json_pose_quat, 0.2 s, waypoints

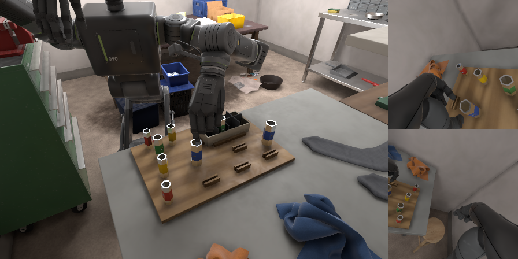R 437 -15 337, 0 0 -100, 100 0 0, 96, tips 15 -12 123, 21 106 124, 4 106 125, -13 107 122, -28 104 102. L 582 268 124, 0 -1 -100, -94 34 0, 19, tips 15 -23 124, 15 -71 126, 7 -44 73, -10 -40 66, -22 -39 59. Camera 1013 225 467, -79 5 -61, 8 100 -2
{"right": {"position": [0.437, -0.015, 0.337], "rotation": [0.000, -0.707, -0.707, 0.002], "gripper": 0.096, "thumb": [0.015, -0.012, 0.123], "index": [0.021, 0.106, 0.124], "middle": [0.004, 0.106, 0.125], "ring": [-0.013, 0.107, 0.122], "little": [-0.028, 0.104, 0.102]}, "left": {"position": [0.582, 0.268, 0.124], "rotation": [0.002, 0.576, -0.818, 0.004], "gripper": 0.019, "thumb": [0.015, -0.023, 0.124], "index": [0.015, -0.071, 0.126], "middle": [0.007, -0.044, 0.073], "ring": [-0.010, -0.040, 0.066], "little": [-0.022, -0.039, 0.059]}}

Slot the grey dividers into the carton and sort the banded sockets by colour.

{"right": {"rotation": [0.000, -0.707, -0.707, 0.001]}, "left": {"position": [0.629, 0.233, 0.119], "rotation": [-0.003, 0.631, -0.776, 0.001], "gripper": 0.020, "index": [0.015, -0.070, 0.125], "middle": [0.007, -0.044, 0.075], "little": [-0.021, -0.039, 0.060]}}
